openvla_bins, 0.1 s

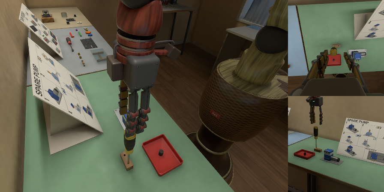R -37 53 375, -13 76 64, -46 -62 64, 58. Camera 533, 6 -75 -66

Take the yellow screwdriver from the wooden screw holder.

128 132 129 128 129 127 112
